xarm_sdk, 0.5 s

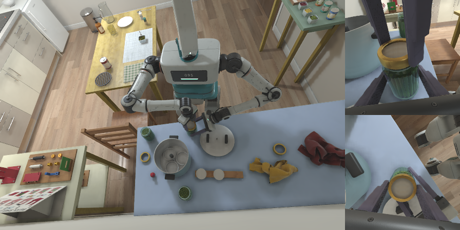R 332 0 132, 0 0 -100, -85 53 0, 72. L 334 -2 53, 27 -83 -49, -95 -31 0, 77. Base. Camera 784 147 1161, -44 -23 -87, -15 97 -19
right.set_servo_cartesian([331.7, 0.0, 131.9, -179.8, 0.1, -122.0])
right.set_gripper_position(477)
left.set_servo_cartesian([333.8, -2.2, 53.0, -179.9, -60.9, -71.9])
left.set_gripper_position(513)
base.move(0.0, 0.0, 0.0)

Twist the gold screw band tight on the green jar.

right.set_servo_cartesian([331.4, 0.1, 132.8, -179.8, 0.1, -163.2])
right.set_gripper_position(412)
left.set_servo_cartesian([334.0, -2.0, 53.9, -180.2, -60.9, -71.6])
left.set_gripper_position(447)
